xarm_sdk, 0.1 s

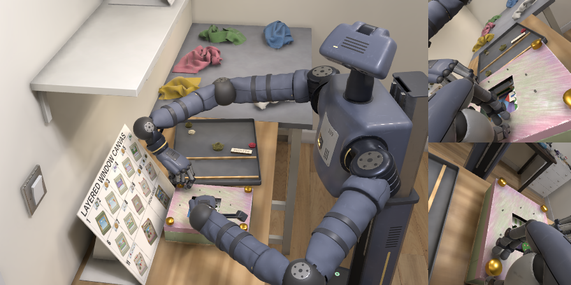R 543 -130 88, 0 1 -100, -87 50 0, 32, tips 15 23 124, 23 70 126, 6 70 125, -10 40 66, -21 39 60. L 470 56 85, -1 -27 -96, 8 96 -27, 2, tips 15 -40 124, 23 -57 126, 6 -56 126, -10 -40 67, -22 -39 60. Base. Camera 554 1149 1165, -8 -81 -59, -99 11 -2
right.set_servo_cartesian([543.3, -130.5, 87.8, 179.8, 0.4, -119.8])
right.set_gripper_position(283)
right.move_thumb(15.2, 23.3, 124.3)
right.move_index(23.4, 70.2, 125.6)
right.move_middle(6.1, 70.4, 125.1)
right.move_ring(-9.7, 40.3, 65.7)
right.move_little(-21.4, 38.9, 59.6)
left.set_servo_cartesian([469.6, 55.7, 85.3, -164.5, 0.5, 175.3])
left.set_gripper_position(15)
left.move_thumb(15.4, -39.6, 123.7)
left.move_index(23.3, -56.6, 125.6)
left.move_middle(6.3, -56.2, 125.6)
left.move_ring(-9.8, -40.2, 66.5)
left.move_little(-21.6, -39.4, 59.6)
base.move(0.0, 0.0, 0.0)

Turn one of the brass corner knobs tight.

right.set_servo_cartesian([546.4, -132.1, 86.8, 180.0, 0.2, -119.9])
right.set_gripper_position(288)
right.move_thumb(14.4, 22.9, 124.3)
right.move_index(23.3, 69.9, 125.5)
right.move_middle(6.1, 69.8, 125.0)
right.move_ring(-9.8, 40.4, 65.7)
right.move_little(-21.2, 38.9, 59.7)
left.set_servo_cartesian([468.6, 56.7, 70.3, -164.8, 0.0, 175.1])
left.set_gripper_position(218)
left.move_thumb(14.3, -17.1, 127.5)
left.move_index(22.9, -56.1, 125.4)
left.move_ring(-9.9, -40.2, 66.9)
left.move_little(-21.2, -39.6, 59.7)
